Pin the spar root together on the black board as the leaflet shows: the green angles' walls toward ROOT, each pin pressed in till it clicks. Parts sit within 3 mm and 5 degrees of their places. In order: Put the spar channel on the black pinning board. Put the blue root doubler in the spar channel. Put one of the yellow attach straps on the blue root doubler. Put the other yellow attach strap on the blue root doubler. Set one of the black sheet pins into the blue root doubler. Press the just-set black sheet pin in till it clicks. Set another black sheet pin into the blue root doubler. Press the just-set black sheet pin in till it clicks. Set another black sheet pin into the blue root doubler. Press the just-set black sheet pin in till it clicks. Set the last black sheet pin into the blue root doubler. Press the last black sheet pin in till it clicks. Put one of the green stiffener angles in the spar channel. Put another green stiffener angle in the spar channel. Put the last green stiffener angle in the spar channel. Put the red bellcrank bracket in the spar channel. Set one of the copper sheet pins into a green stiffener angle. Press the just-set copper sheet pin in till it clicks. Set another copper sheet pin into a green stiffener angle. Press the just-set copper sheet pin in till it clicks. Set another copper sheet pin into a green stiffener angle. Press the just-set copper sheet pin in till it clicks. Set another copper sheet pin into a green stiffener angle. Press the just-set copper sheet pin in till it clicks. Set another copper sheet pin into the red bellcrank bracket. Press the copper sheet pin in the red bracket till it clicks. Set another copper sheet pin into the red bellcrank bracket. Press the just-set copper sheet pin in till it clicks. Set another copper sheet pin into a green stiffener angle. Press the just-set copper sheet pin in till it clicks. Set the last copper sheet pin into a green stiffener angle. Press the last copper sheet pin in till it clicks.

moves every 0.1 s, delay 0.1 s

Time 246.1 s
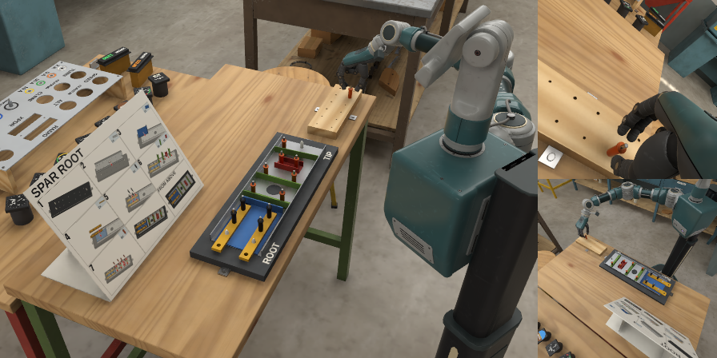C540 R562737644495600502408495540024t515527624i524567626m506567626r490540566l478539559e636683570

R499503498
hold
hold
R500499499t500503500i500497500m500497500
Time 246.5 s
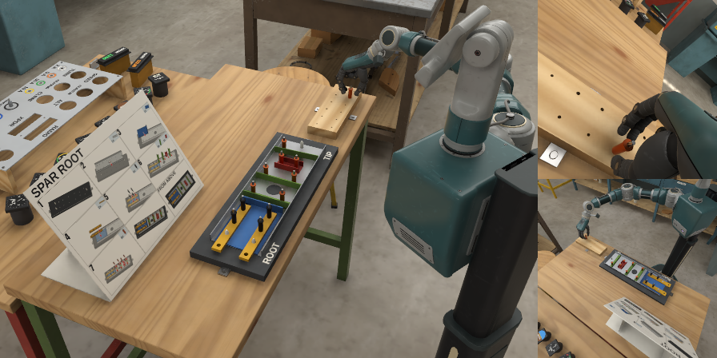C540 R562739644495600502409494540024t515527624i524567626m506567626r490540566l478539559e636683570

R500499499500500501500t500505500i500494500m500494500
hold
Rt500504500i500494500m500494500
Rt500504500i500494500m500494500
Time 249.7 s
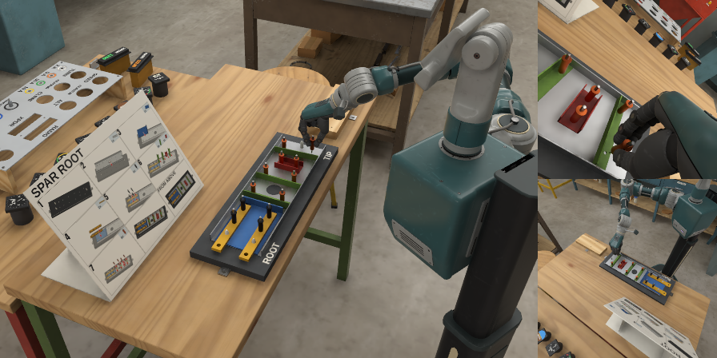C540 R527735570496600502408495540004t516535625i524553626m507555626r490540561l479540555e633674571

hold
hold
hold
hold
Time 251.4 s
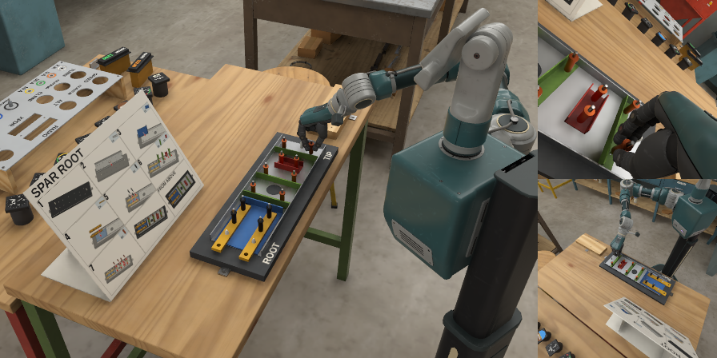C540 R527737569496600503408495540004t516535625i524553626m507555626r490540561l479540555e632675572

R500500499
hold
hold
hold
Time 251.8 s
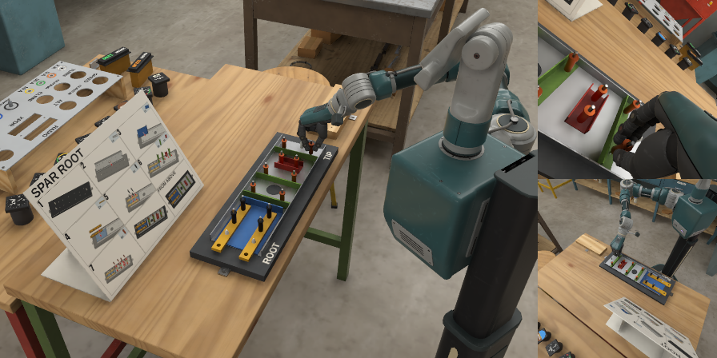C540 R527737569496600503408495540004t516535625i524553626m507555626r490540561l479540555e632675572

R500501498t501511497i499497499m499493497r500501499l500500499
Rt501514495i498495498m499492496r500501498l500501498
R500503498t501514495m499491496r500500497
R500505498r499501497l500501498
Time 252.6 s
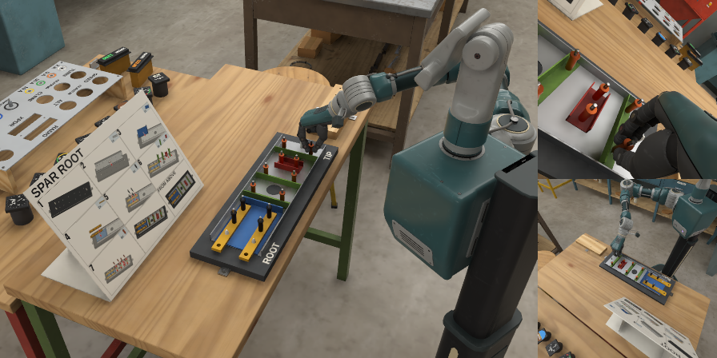C540 R527738569496600504408495539002t516537624i524553626m506555626r490542557l478542552e632676572

Ri498493497
hold
Rt501513496i498495498m499491496
R500501498t500504499i500498500m500497499
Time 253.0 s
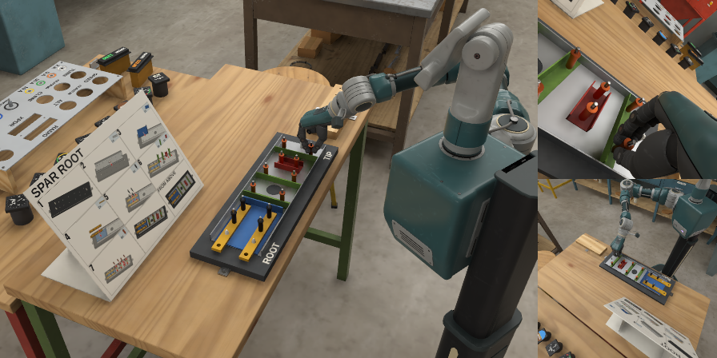C540 R527739569496600503408495539002t516537624i524553625m506555626r490542556l478542551e632676572

R500500498t500499500i501500500m500501500
R499499499t500499500i500501500
R499497499t500498500i500502500m500502500
R500490498i500503500m500503500
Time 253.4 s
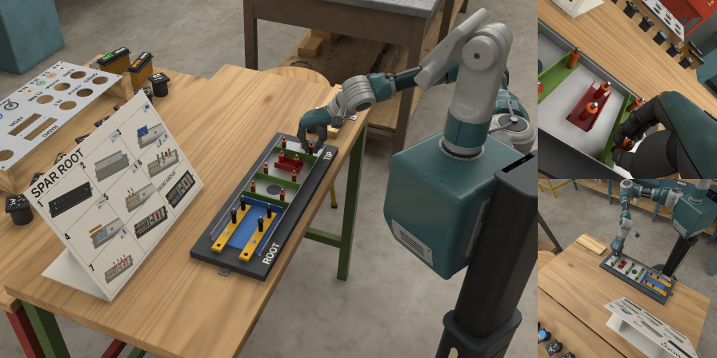C540 R527739569497600503408496540006t517535625i525554626m506557626r490542556l478542551e631676572

R500483498500500500500t500495499i500507499m500507499r500499502l500500501
R503480498498500498500t499491500i501513500m500510499r500497503
R506481496497500497500t499491500i499511500r500498506l501498505e504485499
R509488495497500498500t499496500i499506500m500504500l501497505e506489498
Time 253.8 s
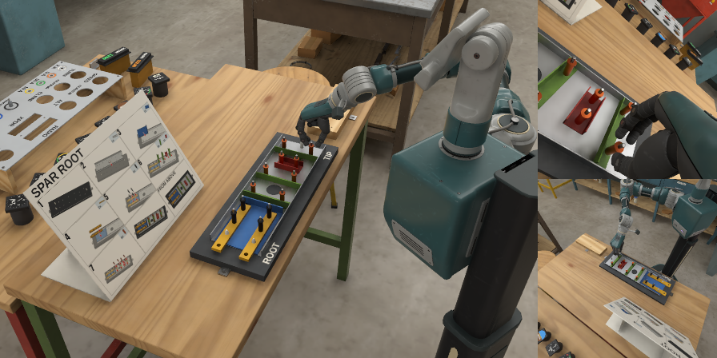C540 R528731568499600501408499540024t516527624i525566626m506566625r490540559l478541553e633671571

R510497494t499500500l501498505e509498498
R507504495500500499500m500499500r500500502l500499504
R503506498i500499500r500500502l500500502
R500508498r500500502l500500502
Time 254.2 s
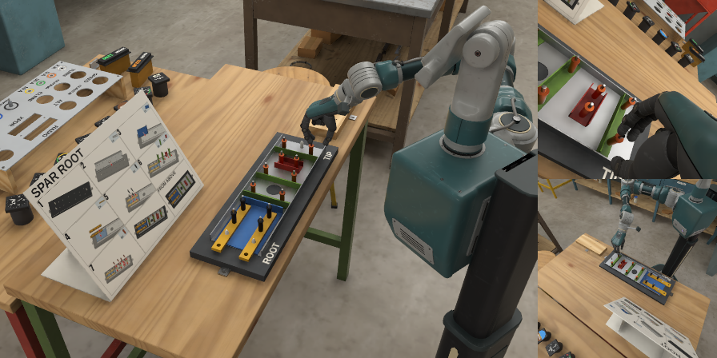C540 R531732567500600500408500540025t515527624i524567625m506567625r490540563l478539558e635671571

R499507499r500500502
R500507499r500500502
R501508499
R501508499
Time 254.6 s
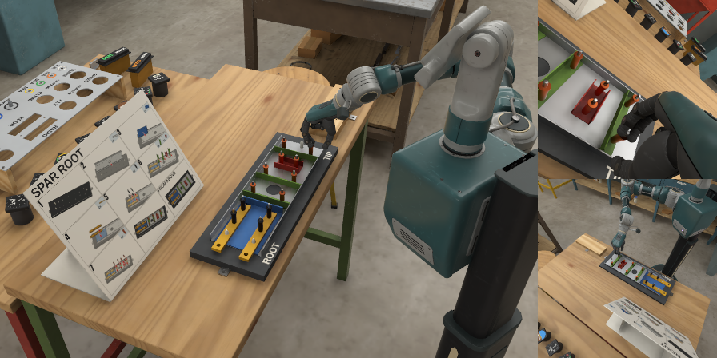C540 R531734567500600500408500540023t515527624i524565625m506565625r490540566l478539559e635672571

R501511499i500502501
R501513500m500502501
R502515500
Ri500505502m500503502
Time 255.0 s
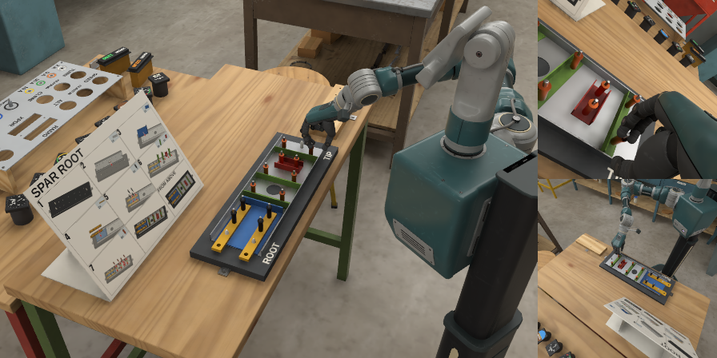C540 R531735567498600500408498539022t515527625i524563625m506565624r490540566l478539559e635674571

Rm501504502
Ri500506502
R502511499
R502511499i500506502
Ri500507502m500504502
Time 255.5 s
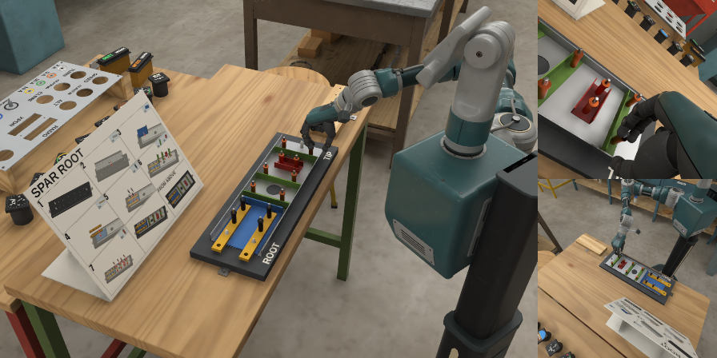C540 R531736567498600500408498540023t515527625i524564625m506565625r490540566l478539559e635674571

R502509499t500498500i500510501m500507502
R501504498t500492500i499517501m500514501
R500497498t500487500i499525499m501521500
R499489498t500487500i499526499m501523500
R499482498i500512499m500514499
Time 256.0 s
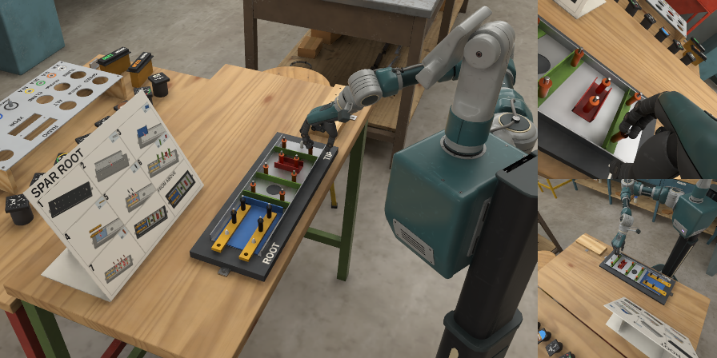C540 R532735567500600500408500540050t515518625i523584625m507581626r490540566l478539559e635673571

R502475499i501497500m500499500e504485498
R506471501i501491501m499493500
R513467505
R519466508i500496500m500497500
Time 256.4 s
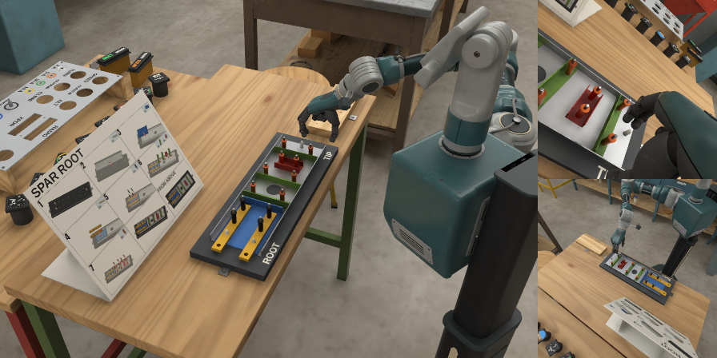C540 R533724568500600500408500540058t515511625i523585625m506584625r490540566l478539559e639667570

R523467511
R523471511
R519477509
R513484506
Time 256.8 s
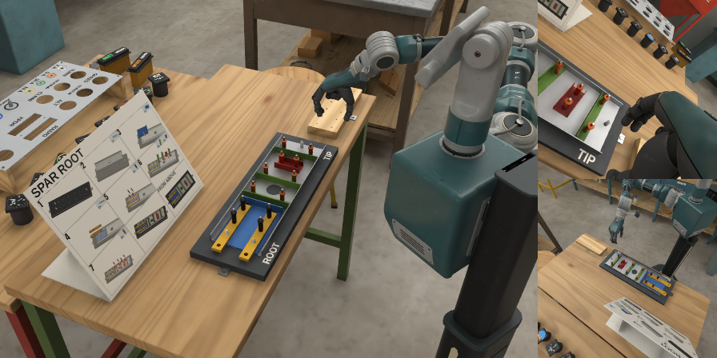C540 R543710573500600500408500540056t515511625i523582625m506583625r490540566l478539559e649664566

R506492502
R502498500
hold
hold
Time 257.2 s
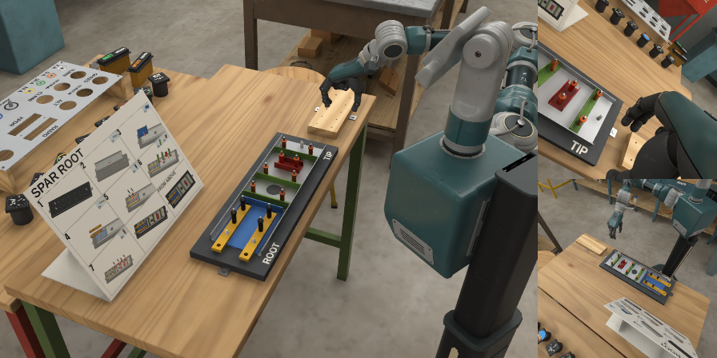C540 R546707574500600500408500540056t515511625i523582625m506583625r490540566l478539559e651664565

hold
hold
hold
hold
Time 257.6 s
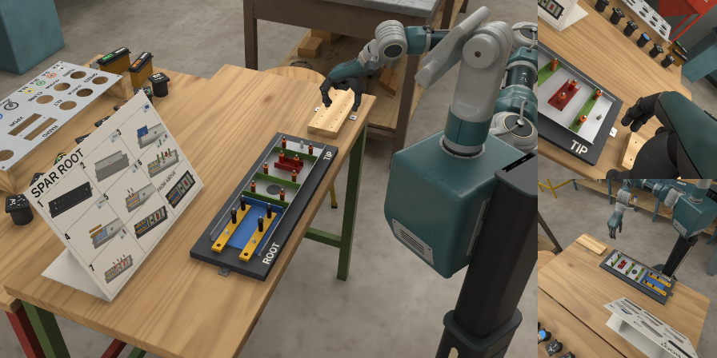C540 R546708574500600500408500540056t515511625i523582625m506583625r490540566l478539559e651664565

hold
hold
hold
hold
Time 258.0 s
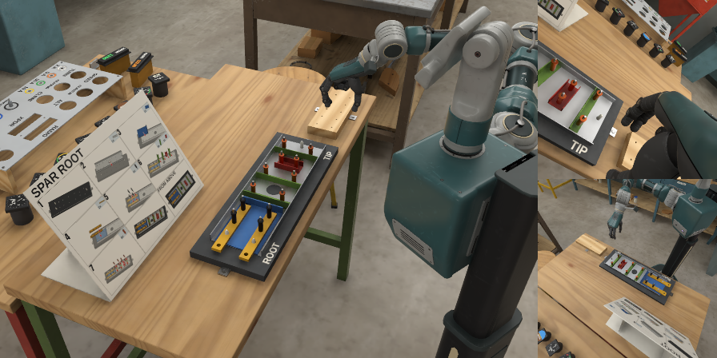C540 R546708574500600500408500540056t515511625i523582625m506583625r490540566l478539559e651664565

done
